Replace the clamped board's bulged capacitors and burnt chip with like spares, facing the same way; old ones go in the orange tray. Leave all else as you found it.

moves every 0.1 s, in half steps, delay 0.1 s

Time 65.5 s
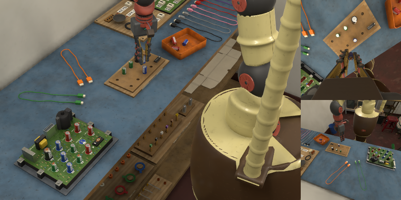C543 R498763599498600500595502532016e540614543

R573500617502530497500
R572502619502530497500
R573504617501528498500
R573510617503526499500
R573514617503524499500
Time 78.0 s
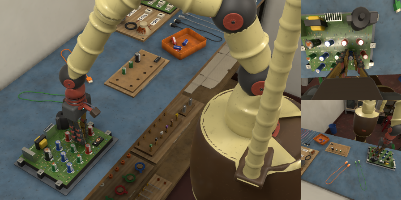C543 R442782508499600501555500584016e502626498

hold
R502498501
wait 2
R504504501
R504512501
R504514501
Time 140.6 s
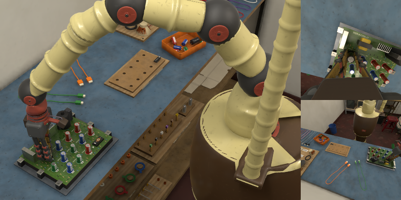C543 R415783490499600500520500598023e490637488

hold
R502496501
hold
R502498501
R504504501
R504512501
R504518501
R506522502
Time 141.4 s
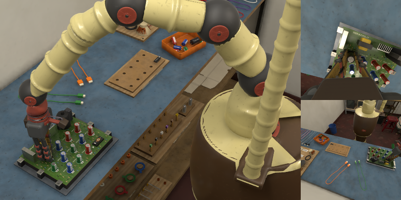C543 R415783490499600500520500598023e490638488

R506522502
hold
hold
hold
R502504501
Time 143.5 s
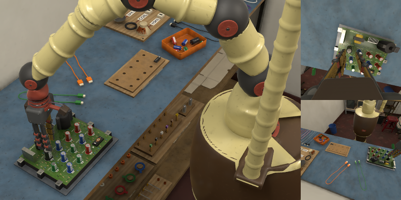C543 R420768492499600500531500595032e497627489

R556492524500574500500
R553496521499576497500
R551498520499576497500
R547496520500576500500
R547498520500578500500
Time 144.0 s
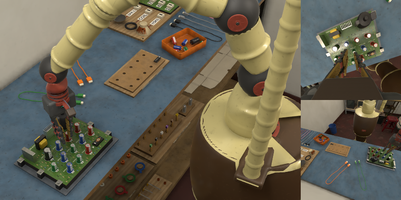C543 R433767497499600500583501555021e504620492

R548496518500578500500
R548496518500576500500
R551496520500576500500
R552498523500578500500
R556498524500578500500
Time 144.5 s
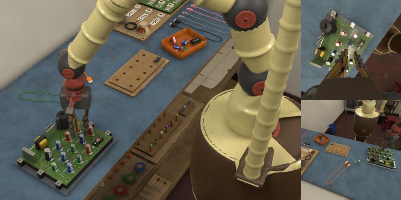C543 R445767503499600500599501489021e511616494

R559502523500572500500
R551522520500552500500
R534542514500530500500
R517558507
R508560503
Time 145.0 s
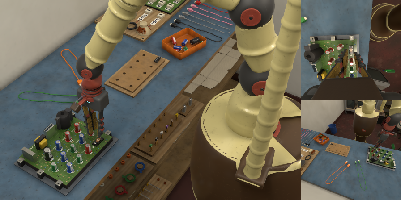C543 R456773507499600500584501445021e514615497

R503550502500500500500
R504538501500500500479
R503518499
R503504499
hold
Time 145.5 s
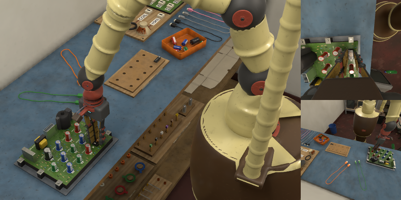C543 R456783508499600501583501445021e508622499

hold
hold
hold
hold
hold
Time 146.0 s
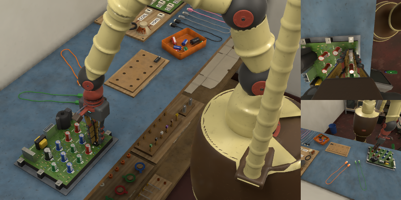C543 R456783508499600501583501445013e508622498

hold
R504492501
R504478501
R504446501
R504416501
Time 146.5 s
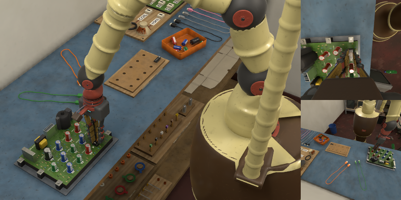C543 R456781508499600500583501445013e509622498

R509404508
R513410521500498500500
R527436550499486497500
R544466578499474497500
R559490602499464497500
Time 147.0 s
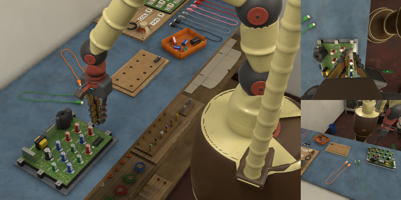C543 R460761514499600500587501450013e522609499

R565498614500456500500
R570500617503450499500
R570500617503446499500
R570502617503442499500
R570504617503440499500
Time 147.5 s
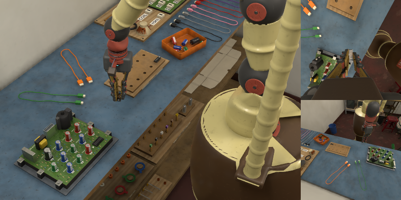C543 R476761544498600500600502490013e530607512

R569502619503436499500
R569502619504434498500
R569502619504434498500
R569502619503432499500
R569502619503432499500
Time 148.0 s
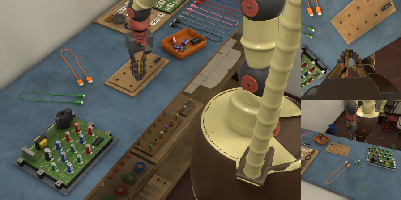C543 R495762577498600500586502551013e539609531

R569502619503432499500
R568502618504432498500
R568500618504434498500
R568504618504436498500
R568506618503436499500
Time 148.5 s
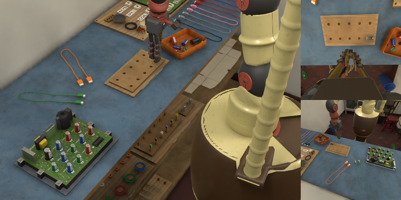C543 R511763605499600500548501588013e545614544

R566512617503438499500
R565518614503442499500
R564526613503448499500
R564530609503452499500
R556532596503460499500
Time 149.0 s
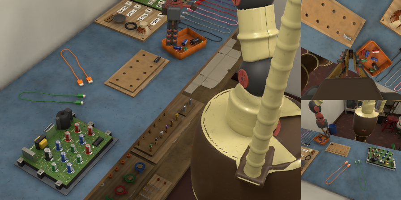C543 R527769635499600499499501600013e553625562

R546528579504468501500
R532522556504478501500
R523512535503486499500
R512506515
Re495504514
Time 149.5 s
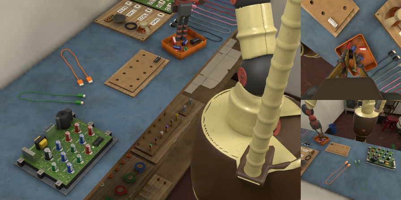C543 R537775652499600500477500597013e558636574

hold
hold
R495504511
R488512525
R484530530
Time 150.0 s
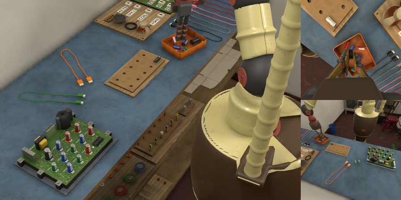C543 R536776654499600500477500597013e558637575

R488544525
R494542513503500499500
R498528503503500499512
R499512497
R501502496502500501500
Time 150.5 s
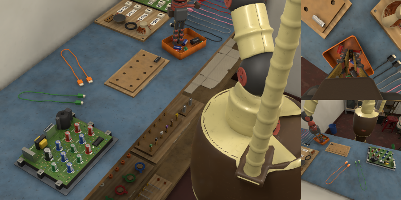C543 R534785659500600500477500597013e555647581

hold
hold
hold
hold
hold
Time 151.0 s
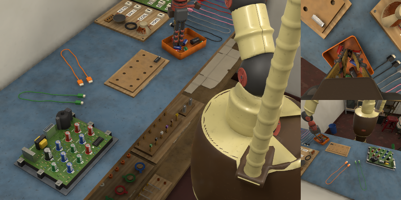C543 R534785659499600501477499597024e555647581

hold
hold
R501482496
R500460493
R493436488500498500500
R484430474500492500500
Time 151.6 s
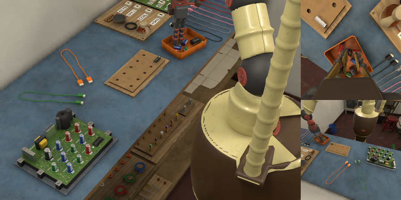C543 R533781658499600500477499597025e555645579

R466450450500470500500
R449478429500448500500
R441498416500434500500
R439500418501428498500
R444502421500432500500
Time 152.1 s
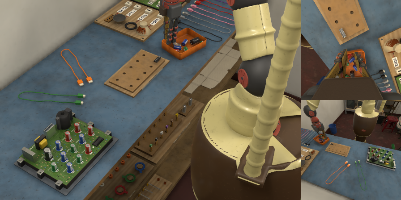C543 R522773643499600501442498581025e551634570

R447502428500440500500
R460500444498458499500
R474498460498474499500
R489496481
R497498491
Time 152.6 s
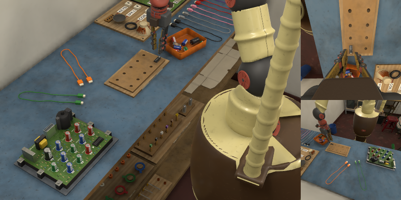C543 R511774629500600501415500552025e544629563

R501496498499500502500
R501496498
hold
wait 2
R501496496
R499496494
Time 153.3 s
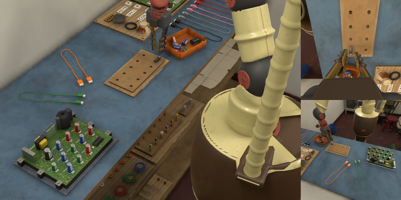C543 R511774629500600501414499552025e544629562

hold
hold
hold
R499512497500504500500
R499526497500508500500
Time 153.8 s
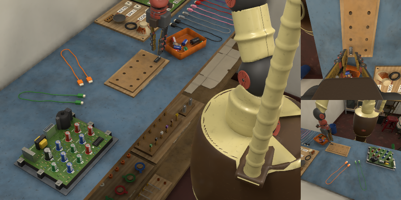C543 R511774628500600501414499552025e544629562

R499540497
R500542500
R501538498
R502528497
R499512497
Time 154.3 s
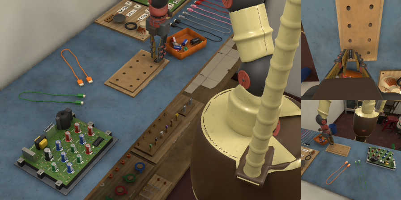C543 R511785629500600500416500555025e542636566

hold
hold
R502496497502500501475
hold
hold
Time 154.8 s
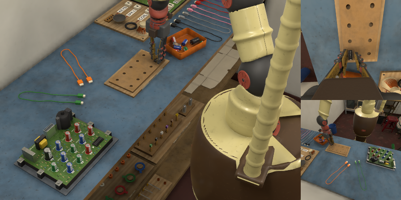C543 R511786628499600501416499555025e541637566

hold
hold
hold
hold
hold
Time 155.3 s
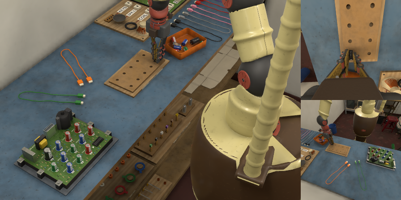C543 R511786628499600501416499555013e541637566

hold
hold
R501480498
R501458498
R499424497
R496404488500502500500
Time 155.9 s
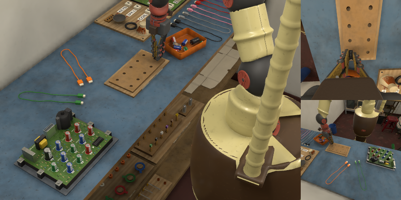C543 R511781628499600501416499555013e542634565

R485406466498512499500
R475426437498526499500
R461458408498548499500
R451480390498566499500
R450492384497576501500
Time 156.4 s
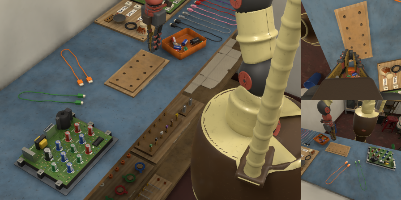C543 R504764614500600501432499574013e543619552

R452492393499578502500
R457494399499578502500
R460496405497578501500
R461496408497578501500
R461496411499578502500
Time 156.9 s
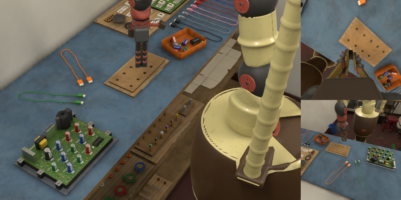C543 R493763588500600501495499600013e537613538

R461494411499578502500
R463494412499578502500
R463494415499578502500
R463496415497578501500
R463496415497578501500
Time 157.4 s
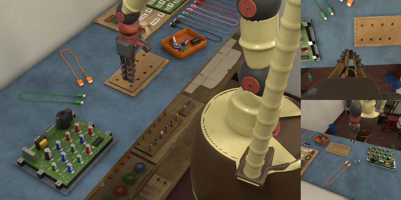C543 R482762566500600502561499580013e533609526

R463496415499578502500
R463494412499578502500
R461494411498578503500
R459494407498578503500
R457496406499578502500
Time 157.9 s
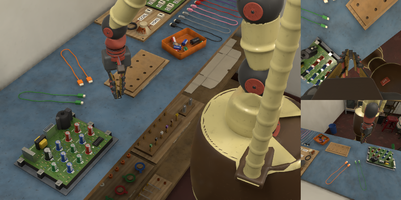C543 R472761543499600501598500522013e529608514

R455494399497578501500
R452494395497578501500
R453498394499572502500
R456508400499562502500
R468532425498540503500
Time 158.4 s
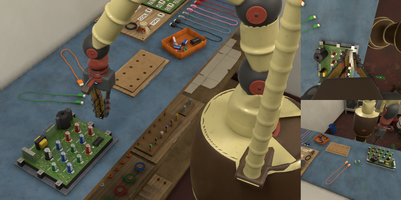C543 R460761516500600502590501457013e523608501

R481558456496520502500
R493568481
R498564496
R502550501
R503538502
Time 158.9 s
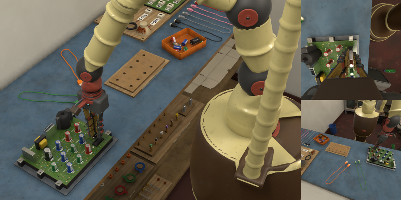C543 R456776507500600500583500445013e512617498

R504520501
R504506501
hold
hold
hold
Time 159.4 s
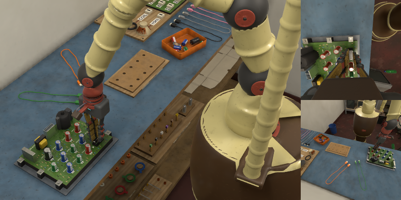C543 R456780507499600500583501445013e510620498

hold
R503498502
R504498505
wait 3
R502500501
R502502501
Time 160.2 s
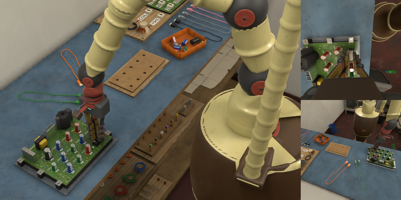C543 R456780508499600500583501445013e510620499

R502504501
R502502501
R503502502
R503502502
R503504499
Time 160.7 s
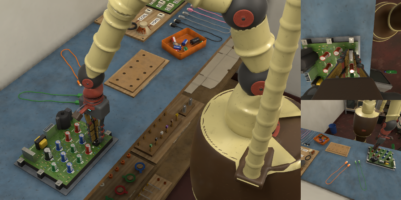C543 R456782508499600500583501445013e509621499

R503502499
R502500501
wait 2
R503508499
R504514501
R504520501
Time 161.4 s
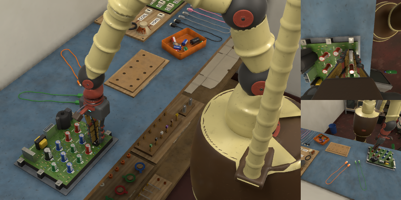C543 R456783508499600500584501445013e508622499

R504524501
R504524501
hold
hold
R504512501
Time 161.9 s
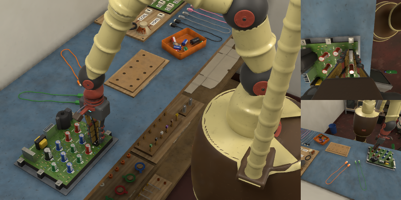C543 R456783508499600500584501445013e507623499

R502502501500500500512
R502500501
hold
hold
hold
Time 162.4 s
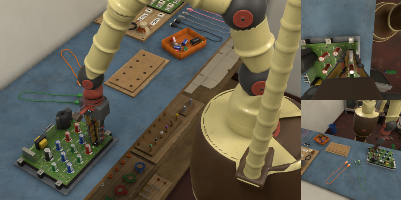C543 R456783508500600500584500445014e508622499

hold
R504496501
R504478501
R504456501
R502424501
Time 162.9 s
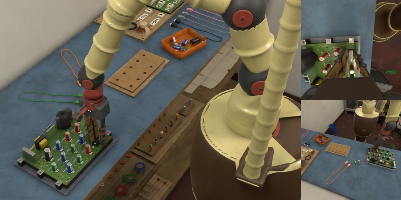C543 R456782508500600500584500445025e509621499

R499404502500500500540
R491390506500500500540
R482390512501500498540
R477400516499500497540
R474416516499500497540
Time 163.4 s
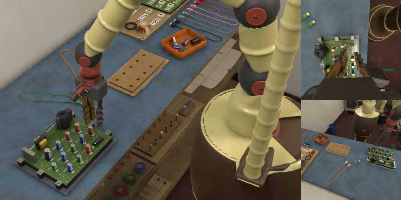C543 R455759509498600501583502445027e521608497

R481436514500500500540
R488456511500500500538
R497476505
hold
R502498501
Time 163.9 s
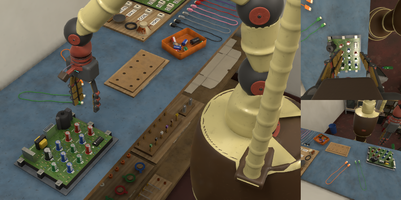C543 R450744512499600501584501445068e526603497

hold
hold
hold
hold
hold
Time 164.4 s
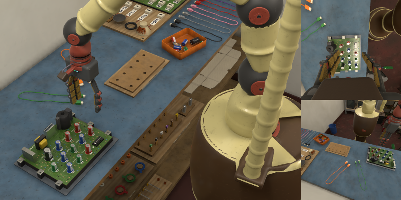C543 R450744512499600501584501445080e526603497

hold
hold
hold
hold
hold
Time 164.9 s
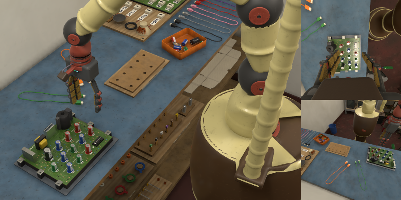C543 R450744512499600501584501445080e526603497

done
